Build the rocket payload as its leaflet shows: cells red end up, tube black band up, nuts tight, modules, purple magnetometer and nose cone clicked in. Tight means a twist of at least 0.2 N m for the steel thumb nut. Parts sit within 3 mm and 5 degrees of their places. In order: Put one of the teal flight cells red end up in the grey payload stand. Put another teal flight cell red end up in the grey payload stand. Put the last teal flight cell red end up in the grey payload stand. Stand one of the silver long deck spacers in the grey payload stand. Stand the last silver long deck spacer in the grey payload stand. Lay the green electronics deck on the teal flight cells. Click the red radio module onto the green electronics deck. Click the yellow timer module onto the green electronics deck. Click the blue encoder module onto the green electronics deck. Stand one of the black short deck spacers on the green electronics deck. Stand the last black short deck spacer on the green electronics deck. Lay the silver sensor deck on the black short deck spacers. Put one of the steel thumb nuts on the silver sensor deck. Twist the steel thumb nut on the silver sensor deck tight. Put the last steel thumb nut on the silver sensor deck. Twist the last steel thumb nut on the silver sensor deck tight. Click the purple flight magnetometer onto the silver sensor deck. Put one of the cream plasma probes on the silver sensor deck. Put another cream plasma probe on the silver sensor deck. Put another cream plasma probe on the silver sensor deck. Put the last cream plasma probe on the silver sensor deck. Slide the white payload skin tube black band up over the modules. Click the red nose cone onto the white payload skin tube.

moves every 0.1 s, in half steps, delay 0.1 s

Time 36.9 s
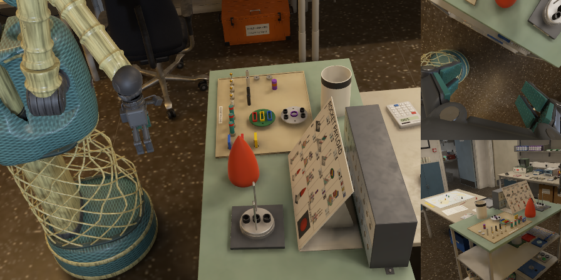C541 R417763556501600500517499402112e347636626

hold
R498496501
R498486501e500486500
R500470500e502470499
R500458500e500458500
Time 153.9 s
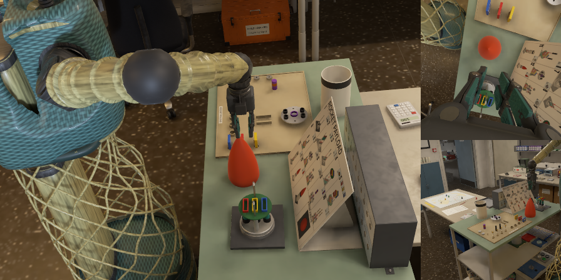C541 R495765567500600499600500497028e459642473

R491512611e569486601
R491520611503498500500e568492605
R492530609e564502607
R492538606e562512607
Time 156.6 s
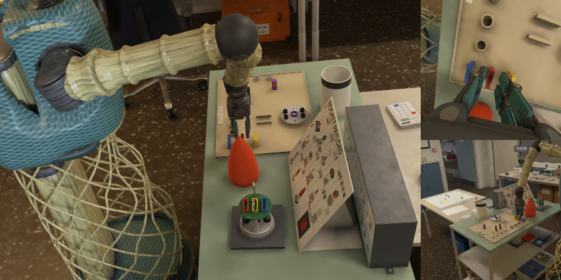C541 R490818615500600500600500498028e498670536

R500526500
R498516501
R499510498
hold
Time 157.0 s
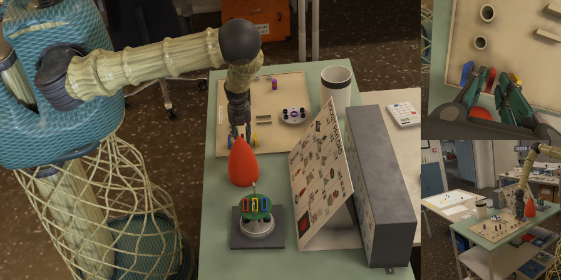C541 R490822615500600500600500499028e498673537

hold
hold
hold
hold
hold
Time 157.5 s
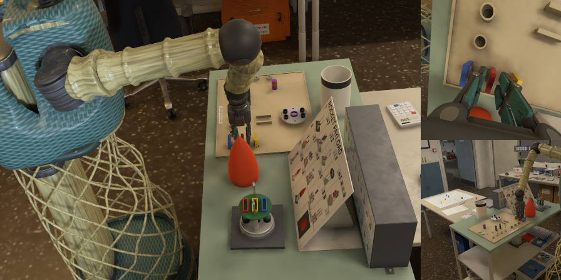C541 R490822615500600500600500499028e498673537

R500500500500500500472
hold
hold
hold
hold
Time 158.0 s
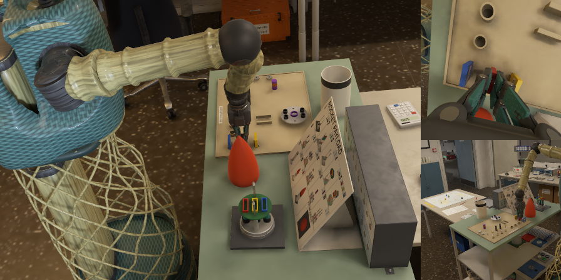C541 R490822615500600500600500499009e498673537

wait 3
R498484501
R498466501
R501440502e487458477
R500418500e481444469
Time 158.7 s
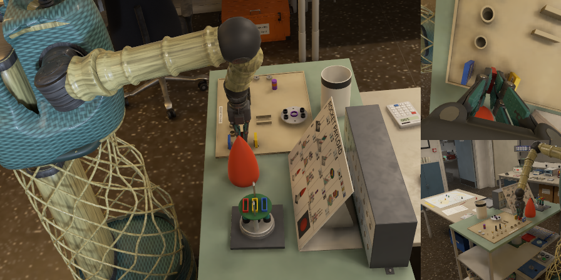C541 R490817615500600500600500499009e497668535

R499400498e475432466
R499394496e471426460
R500394484e465430449
R502398470e460434437
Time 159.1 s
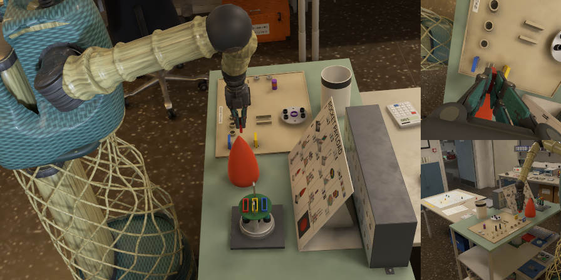C541 R490796614501600500600499499009e490652526

R501406453e455440424
R500414439500502503500e450450412
R500426426e446460403
R501436415e441468396
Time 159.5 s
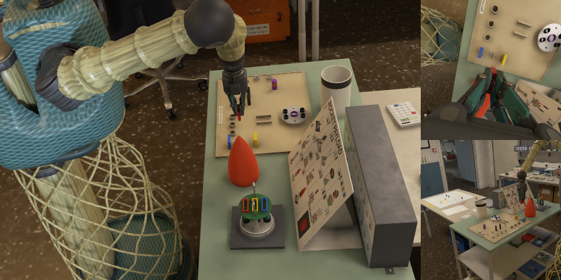C541 R490776603500600501600500498009e480641507

R501448405e437480392
R501456402e434490391
R501468398497502500500e433502393
R502474396
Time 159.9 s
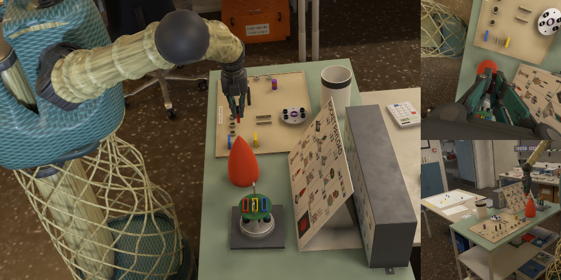C541 R491765583500600501600500498009e465639483

R501482392
R501490392e424526397
R501498392498502501500
R503502391
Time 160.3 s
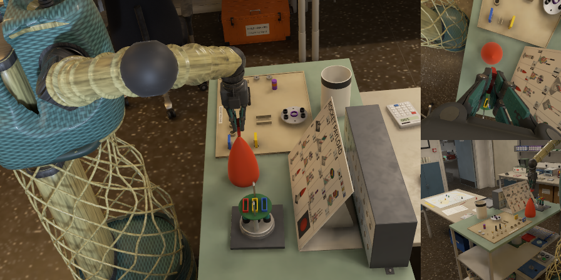C541 R491761559500600501600500497009e448644461

R501508392e419546414
R500514393e417560415
R501522395e420568421
R502530396e425572432
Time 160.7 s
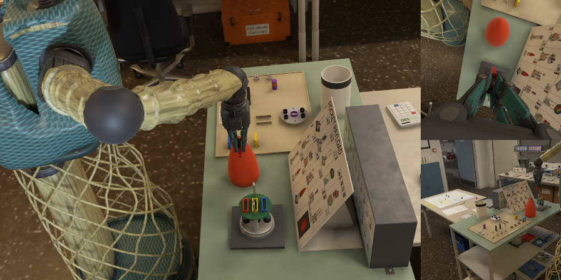C541 R491763536500600501600500496009e430657442

R502544406
R501556420497502500500
R500566452
R501570479e512522498
